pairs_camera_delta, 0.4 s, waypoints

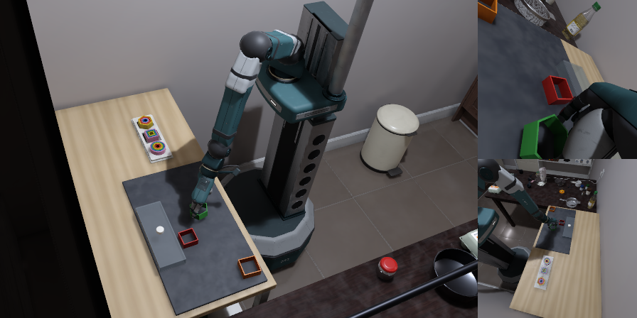R -141 173 1781, -21 64 74, -40 64 -66, 38, tips 15 9 124, 15 81 125, 7 44 69. Base. Camera 2287, 12 -67 -73

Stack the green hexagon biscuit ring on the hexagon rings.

position x=-30 y=-78 z=+10 rotation rx=+4.2 ry=-9.6 rz=+1.9 grip=-15 thumb thumb_x=+0 thumb_y=+4 thumb_z=+0 index index_x=+0 index_y=-3 index_z=+0 middle middle_x=+0 middle_y=+0 middle_z=+0 | base forward=+0 left=+0 turn_left=+0.0
